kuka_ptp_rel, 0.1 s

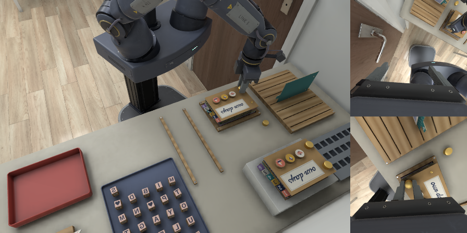R joints -18 55 15 94 -41 50 13, 447 16 61, 0 0 -100, 72 -70 0, 20. L joints 3 -17 10 109 -17 90 7, 273 270 355, 0 0 -100, 0 -100 0, 110. Torso joints 502. Base. Camera 677 -570 668, -41 42 -81, 71 70 1

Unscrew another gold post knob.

R: PTP_REL {A1 2.36, A2 0.81, A3 3.41, A4 -0.22, A5 -2.88, A6 1.93, A7 -11.30}
R: GRIP(12.2)
